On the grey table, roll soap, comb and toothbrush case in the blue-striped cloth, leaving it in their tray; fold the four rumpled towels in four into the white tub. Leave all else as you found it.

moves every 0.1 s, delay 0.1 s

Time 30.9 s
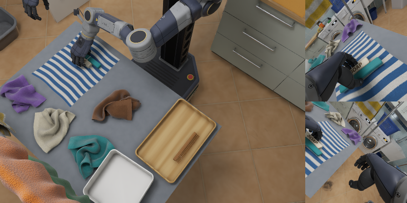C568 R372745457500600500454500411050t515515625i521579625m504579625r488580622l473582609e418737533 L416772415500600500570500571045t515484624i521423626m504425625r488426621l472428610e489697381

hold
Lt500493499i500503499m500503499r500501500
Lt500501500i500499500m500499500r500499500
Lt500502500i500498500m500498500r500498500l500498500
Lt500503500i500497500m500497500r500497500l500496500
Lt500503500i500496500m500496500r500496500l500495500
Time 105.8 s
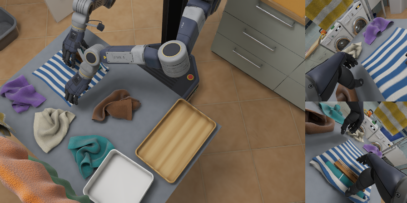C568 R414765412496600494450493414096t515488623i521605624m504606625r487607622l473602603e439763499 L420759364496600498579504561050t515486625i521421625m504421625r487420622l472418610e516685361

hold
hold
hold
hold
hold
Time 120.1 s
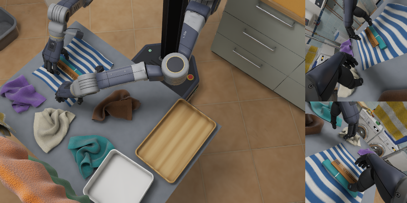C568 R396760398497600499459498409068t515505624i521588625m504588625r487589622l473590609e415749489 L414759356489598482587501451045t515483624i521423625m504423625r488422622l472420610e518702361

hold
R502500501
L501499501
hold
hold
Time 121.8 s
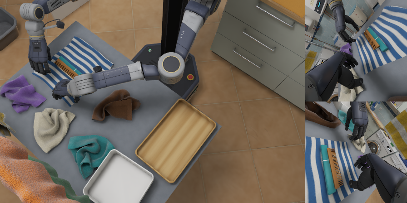C568 R381759397493600499507499400050t515515625i521578626m504580625r487577622l473580609e406741489 L411759358486597483583503445045t515483624i521423625m504423625r488423622l472421610e515703363

R486499500500483502500t500503500i500497500m500499500 L497501504
R487499500499483502500t500500499i500499500m500498500 L497502504500502500500
R488501499499483502500t500499500i500501500e491486492 L496503503
R489503498499484503500t500499500i500501500e492486491 L496503504500501501500
R491505498498484503500e494489490 L495504505500501501500
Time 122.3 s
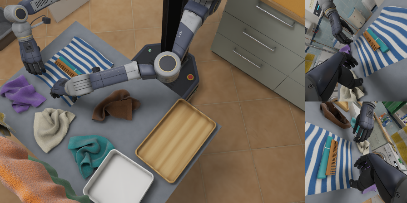C568 R373760396490599495538499408045t515517624i521577626m504577625r487577622l473580609e401734486 L408760360484597483581503442045t515483624i521423625m504423625r488423622l472421610e512705364

R493506498497483503500 L495505505
R493507498497483503500 L495507505
R494509497497484503500 L495507505
R494509497497484503500 L495508505
R495509497497484503500 L495508506
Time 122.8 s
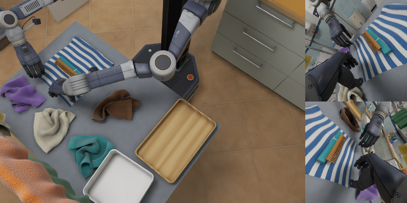C568 R369764394488598486565497424046t515516624i521577626m504577625r487577622l473580609e399729480 L404764362484597484581504441045t515483624i521423625m504423625r488423622l472421610e508707367

R496508497497485503500 L495507505
R498505498498491502500 L498504503
hold
hold
R502499501500500500500
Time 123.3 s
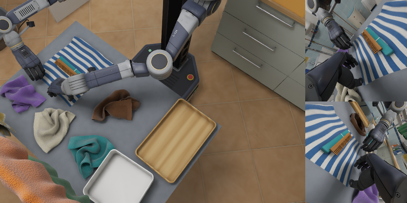C568 R367767393488597481577497436046t515516624i521577626m504577625r487577622l473580609e399725475 L402767364484597483581504441045t515483624i521423625m504423625r488423622l472421610e505709369

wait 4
L502499500
hold
hold
hold
R502502500 L502503500
R502506500 L502506501500501500500
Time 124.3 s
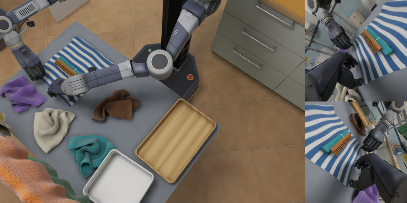C568 R367767393488597481577497436046t515516624i521577626m504577625r487577622l473580609e399725475 L402767364484597483581504441045t515483624i521423625m504423625r488423622l472421610e506709369

R502508501 L501508501e496502504
R502507501 L501508501
R502507501 L502507501
R502507500 L502507501
R502506500499499500500 L502506500
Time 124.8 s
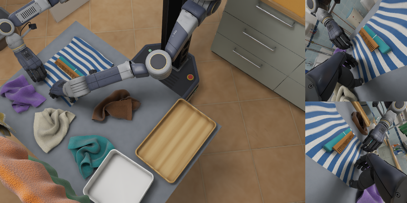C568 R367772393488597481577497436046t515516624i521577626m504577625r487577622l473580609e400727474 L403772364484597484580503441045t515483624i521423625m504423625r488423622l472421610e505710370

R502505500 L501506500
R502503500500500500500
L502501501
R501500501 Lt500499500
hold
Rt501501500
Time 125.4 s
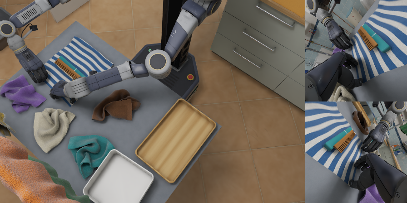C568 R367774393488597480578496437046t514516624i521577626m504577625r487577622l473580609e400728474 L402774364484597483580503441046t514484624i521423625m504423625r488423622l472421610e504711371

Lt501499500
R502500500t501508500i500492500m500493500r500492500l500493500 Lt501492500i500507500m500507500r500508500l500506500
Rt501512500i500488500m500488500r500487500l500489500 L501501501t501488500i500511500m500512500r500512500l500511500
R503500499t500512500i500487500m500488500r500487500l500489500 L500501501i500511500m500512500r500512500l501511500
R503500498t500511500i500494500m500493500r500494499l500490500 L499501502t501488500i500510500r500505500l501510500
R503500498t500504500i500495500m500495500r500496499l500495500 L499501503t501495500i500504500m500505500r500505500
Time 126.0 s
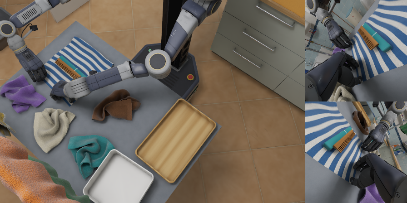C568 R367774393488597480577496437025t515526624i521566626m504566625r487566622l473569609e400728474 L402774364484597483580503441028t514476625i521433625m504433625r488434622l472431610e504711371

R503501499t500503500l500497500 L499501503t501495500i500504500m500504500
R503501499t501502499i500497499m500499500r500493500l500494500 L499501502t501498499i500501500m500501500r500506500l500504500
R502501499t501507498i500495498m500498499l500493500 L499502502t501492498i500504499m500501499r500506500l500505500
R502501499t501510497i500494498m500497499r500495500 L499502503t502488497i500505499m500502499
R502500499 L500501502i500504499
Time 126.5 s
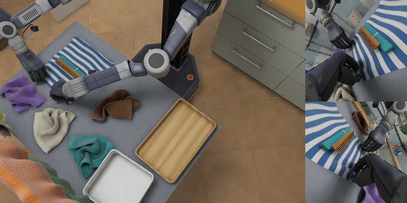C568 R369774392489597480578496437013t515533624i521560625m504561625r487558621l472560610e401728473 L401774365484597484580503441015t515469624i521440625m504438625r487441622l473439610e503711372

R503500499 L500501502
R503500499r500499500 L500501502i500502500m500501500r500501500l500502500
R503500499t500501500 Lm500501500
R503500499t500500501i500500501l500499500 L500501502r500502500
R503500499t500498501i500501501r500499500 Lt499501501i500499501l500501500
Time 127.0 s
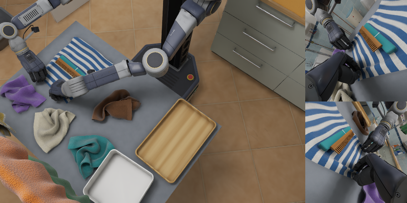C568 R369774391489597480577496437002t515540622i521554623m504559624r487555621l472557609e401729473 L400774365484597484580504441002t516460622i520446624m504441624r488444622l473443610e502712372

Rt500498501i500502501m500500501l500499500 Lt499502501i500498501
Rt500498501r500498500l500499500 Lt499503501m500500501r500501500l500501500
Rt500498501l500499500 Li501497501r500501500l500501500
R501500500t500497501i500502501l500499500
Rl500499500 Lt500502501r500501500
Rt500501500i500500501m500499500 Lt500499500i500498501m500501500l500501500
Rt500505499i500498500m500498499 Lt501495499i500500501m500502499
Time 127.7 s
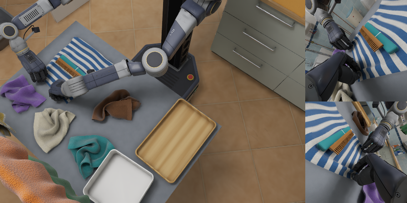C568 R370774391489597480578496437004t515537623i521554624m504559625r487553621l472555609e401729473 L400774366484597484580504441004t515463623i521447624m504441625r488447622l472445610e501712373

Rt501507498i500497499m500497499r500499500l500499500 Lt501493498i500501500m500503499
Ri500497499m500497499 Li500502499r500501500l500501500
Rr500498500l500499500 Lm500502500
Rt500505498 Lt500495499i500502500
hold
Lr500501500l500501500
Lt501494498i500503499m500501500r500502500
Lt501493498m500502500l500502500
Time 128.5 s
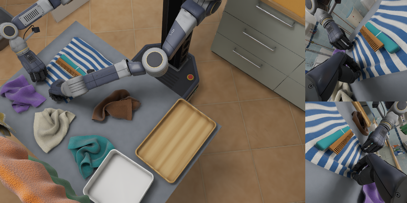C568 R370774391489597480578496437000t515540623i521554624m504555624r487551621l472554609e401729473 L400774366483597484580504441000t515460623i521447624m504445624r488449622l472447610e501712373

R501499501 L502499501
R501496501 L502497501
R501494501 L502495502i500504499
R501492501t500502500i500498500 L502492502t500495498r500501500
R502491501t500499501i500499500m500501501 L502491501t500498499i499503499
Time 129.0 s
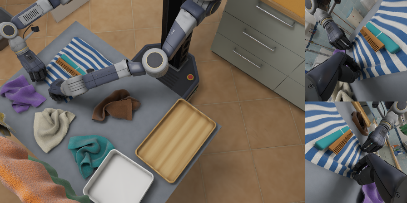C568 R370773391489597480578496437000t515540623i521554625m504555624r487551621l472554609e401729474 L400773366484597484580503441000t515459623i521446625m504447625r488450622l472448610e502711372

R502491501l501499500 L502492501t500499500i499502500m500499500l500501500
R502493501t500501500m500500501 L502493500
R502493501i500498500m500499500r500499500l500498500 L502493500
L502495501
L502497501i500502499m500501500
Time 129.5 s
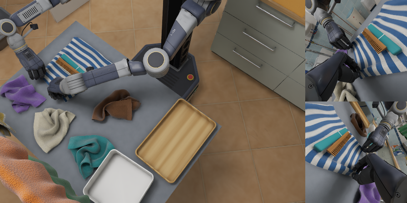C568 R370769391489597480578496437000t515539624i521554625m504555625r487550621l472552609e400728474 L400769366484597484580503441000t515460624i521447625m504446625r488451622l472449610e503709371

Rt500502499r500499500 Lt501497499
hold
hold
Rm500499500
hold
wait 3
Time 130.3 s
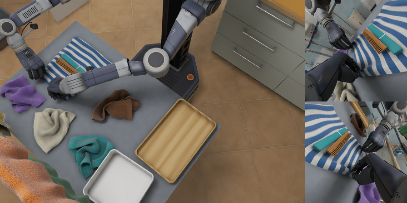C568 R370769391489597480578496437000t515539623i521553625m504554625r487549621l472552609e400728474 L400769366484597484580503441000t515460624i521447625m504447625r488451622l472449610e503709371

hold
R503495502501500499500 L504496503501500500500
R505491504502500499500e497494501 L505492505502500499500
R506489506502500499500 L506490505503500498500
R507489507503500498500 L506489506503500498500
R507490507503500497500 L507489507503500498500e501492497
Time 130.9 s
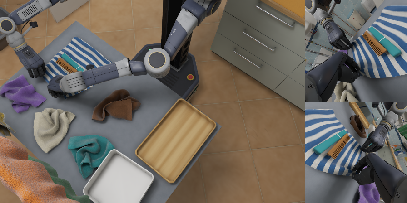C568 R371766393490598482577497437000t515539623i521553625m504554625r487549621l472552609e399727475 L401766368485598486580504441000t515460624i521447625m504447625r488451622l472449610e503708370

R507490507503500497500 L507490507503500497500
R506490507503500498500 L507491507503500497500
R507491508504500497500 L507491508504500497500
R507492508504500497500 L507491508504500498500
R507492508504500497500 L508491508504500497500
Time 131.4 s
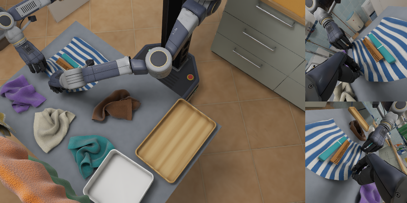C568 R374761397495599489577496437000t515539623i521553625m504554625r487549621l472552609e398726477 L404762372490599492581503441000t515460624i521447625m504447625r488451622l472449610e505705369

R508492509504500497500 L508492508504500497500
R508493509504500496500 L508493509505500497500
R508494509504500496500 L508495509505500497500
R509495509505500496500 L509495509505500496500
R509496509505500496500 L509496509505500496500
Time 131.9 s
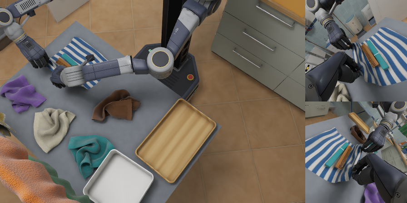C568 R378758402502600496577496436000t515539623i521553625m504554625r487549621l472552609e398725478 L408758376496600501581504441000t515460624i521447625m504447625r488451622l472449610e506704368

R509497509505500496500 L509497510505500497500
R509498510505500496500 L509498510505499497500
R509499510505500496500 L509499510505499496500
R509500509505501496500 L509500509505499496500
R508501509505502496500 L509501510506499496500e501500500
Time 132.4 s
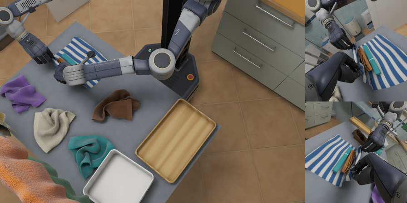C568 R382757407509599505577496436000t515539623i521554625m504554625r487549621l472552609e398725478 L412757382503599510582504442000t515460624i521447625m504447625r488451622l472449610e507704367

R508502510505502496500 L508503509506498496500
R508503509505502496500 L508504508505498497500
R508505509505502496500e500501503 L508505509505498497500
R508506508504502496500 L508505508505498497500
R507507508504502496500 L508507508504498497500
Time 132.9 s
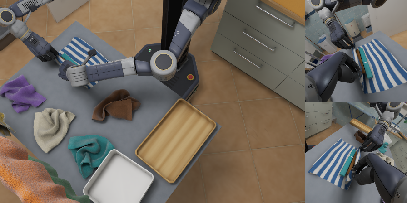C568 R386759412517597514574497433000t515539623i521554625m504554625r487549621l472552609e398727481 L416759387509597520584504445000t515460624i521447625m504447625r488451622l472449610e509706366

R507508507504502497500 L507508508504498497500
R506508506503501497500 L506508506504499498500
R505507506502501497500 L505507505503499499500
L504504503
R502500501
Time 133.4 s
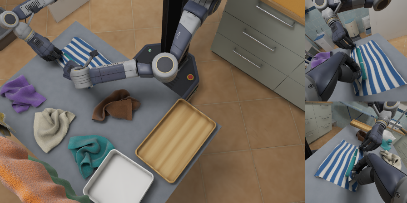C568 R389763416524595519572496430000t515539623i521554625m504554625r487549621l472552609e400730482 L419763391513595528585504448000t515460624i521447625m504447625r488451622l472449610e510709366

hold
hold
R503500503 L503500503501500499500
R505501506501501500500 L505501506501499499500
R507501507501502500500 L507501507
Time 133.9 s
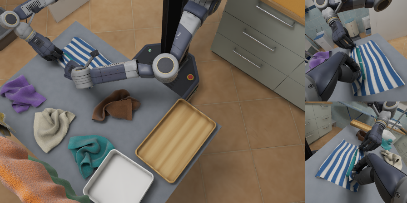C568 R390764417524595520571496430000t515539623i521554625m504554625r487549621l472552609e400731483 L420764392514595529586503449000t515460624i521447625m504447625r488451622l472449610e511710366

R507501507501502499500 L507501506500498500500
R506501507 L507502506501498500500
R506502506501502499500 L506502507501498500500
R506502506 L506502507501498499500
R506501507500502500500 L506502506501498499500
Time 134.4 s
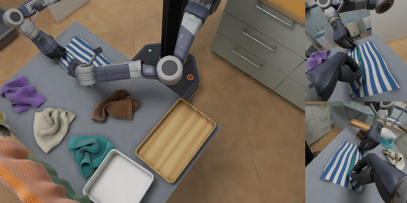C568 R393765420526594521569497427000t515539623i521554625m504554625r487549621l472552609e402734487 L423765396513594530587504452000t515460624i521447625m504447625r488451622l472449610e514711365

R506502507501502499500e501503508 L506502506501498500500e505500497
R505502505501502499500e499500508 L506502506501498500500
R503500503
hold
hold
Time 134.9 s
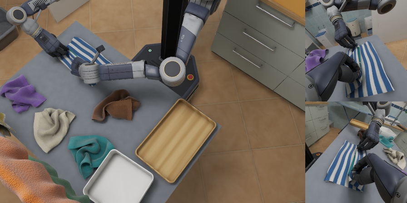C568 R395766423528594521567497426000t515539623i521554625m504554625r487549621l472552609e402736491 L425766398513594532589504454000t515460624i521447625m504447625r488451622l472449610e517712363

hold
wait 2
R501499501499500501500t500501500i500499499m500501500r500501501l500501500 L503499500499500500500t501499500i500501500m500499501r500499500l500499500
R500498502t500493501i500507501m500508501r500510501l498509501 L504498499499500501500t500507501i500493501m500491501r499491501l499492501
R500498503499500501500t500482502i500518501m500512500r499520501l499518501 L504497499498500501500t500518501i500482501m500481501r500481501l499478501
R500498503499500502500t500478501i499517500m500515500r500524501l501523500 L504498500498500501500t500522500i500477500m500479500r500479500l500478500
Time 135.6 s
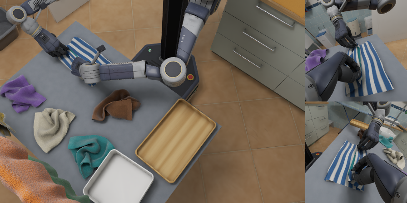C568 R394765423527594520567496426008t515536624i521557626m504559625r487555622l471557610e403736491 L425766398512594531589504454006t515464624i521443626m504441625r487446622l471444610e518711363

R500498503i500516499m500513500r501515499l502518499 L504498499m500485500r501480499l502481498
R500498503499500501500m500511500r501509499l501511499 L504498499499500501500i500492499r500488499l501490498
R500497502499500501500r500505499 L504498500498500501500t500503500l501495499
R500497503499500502500i500502500 L504498500498500501500
R500496504498500502500 L505496500498500501500
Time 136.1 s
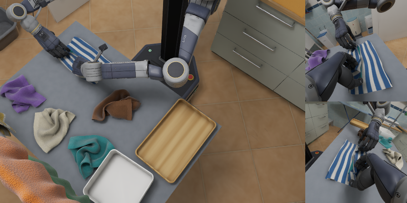C568 R393765425525595518567497426045t515517624i521577625m504577625r487577622l472579610e403737493 L427765397511595528589503454045t515483624i521423625m504423626r487423621l472421609e520710362

R500496505497500503500e498497509 L506495500497500502500
R500494505497500503500e497494512 L507494501496500502500
R500493506497500503500e498496511 L507493501496500502500
R501493507497500504500e501500510 L507493501496500503500
R502493506496500504500e502502509 L508494502496500503500
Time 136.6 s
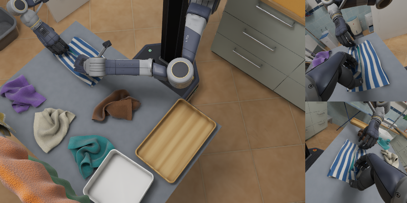C568 R393762427519597513567497426046t515516624i521577625m504577625r487578622l472580610e402735498 L429762397507597522589504454046t515484624i521423625m504423626r487422621l473420609e523708360

R502493507496500504500 L509493502495500503500
R503493509496500505500 L510493503494501503500
R505493511495500506500 L513493504493502504500
R506493512494500507500 L515493506492502504500
R506493513494500507500e509505517 L515493507492501504500e511484495
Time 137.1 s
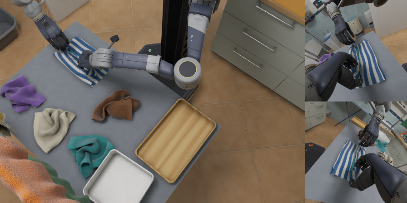C568 R393759432510599504567497426046t515516624i521577625m504577625r487578622l472580610e405738505 L434759398501599511588504452046t515484624i521423625m504423626r487422621l473420609e529703357

R505493512494500506500e508503517 L514493506493502504500e510484496
R504496507e504501510 L509496504496501503500e506492498
R502498502499500501500 L504499501498500501500
R501499500
hold
